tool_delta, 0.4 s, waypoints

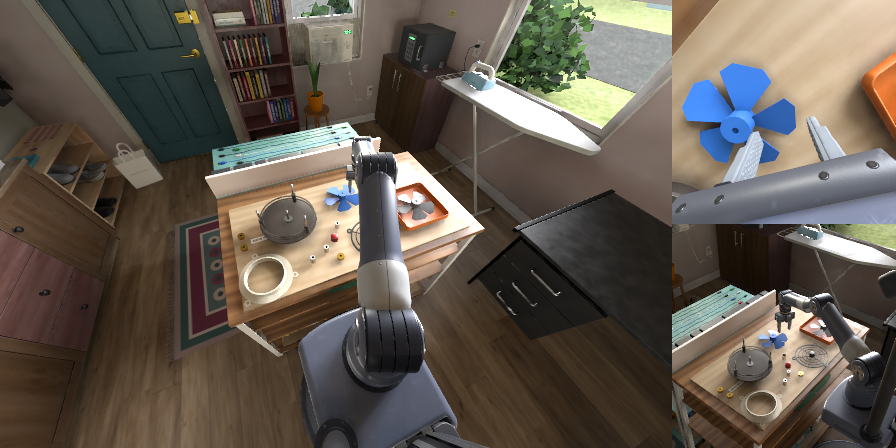R 99 711 755, 0 100 0, 100 0 -1, 58. Base. Head -22 52. Camera 797, 0 79 62, 100 0 0

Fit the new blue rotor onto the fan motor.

R510434506500500488500 E501499
